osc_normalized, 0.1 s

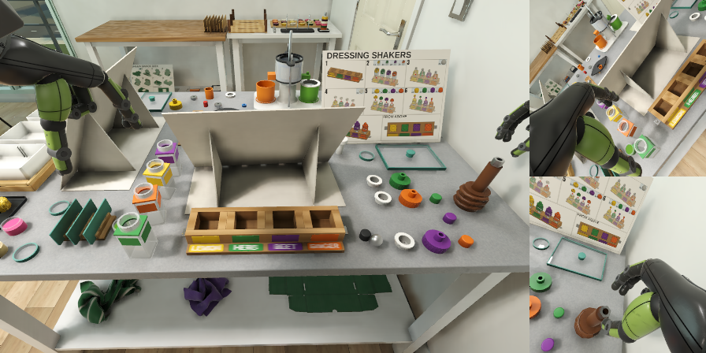R 582 -538 1016, 4 16 -99, 97 -24 0, 45, tips 15 17 125, 24 77 125, 6 77 125, -10 40 67, -21 39 60. L 402 220 1141, 0 0 -100, -94 34 0, 96, tips 15 10 124, 24 -104 125, 6 -104 125, -10 -40 66, -22 -39 59. Base. Head 0 41. Camera 106 -1 1336, 75 0 -66, 0 -100 0

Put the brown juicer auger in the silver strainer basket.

[0.001, 0.001, -0.053, 0.000, 0.000, 0.000, 0.07, 0.000, 0.000, 0.000, 0.000, 0.000, 0.000, 0.000, 0.000, 0.000, 0.000, 0.000, 0.000, 0.000, 0.000, 0.000, 0.000, 0.000, 0.000, 0.000, 0.000, 0.000, -1.00, 0.000, 0.000, 0.000, 0.000, 0.000, 0.000, 0.000, 0.000, 0.000, 0.000, 0.000, 0.000, 0.000, 0.000, 0.000, 0.000, 0.000, 0.000, 0.000, 0.000]
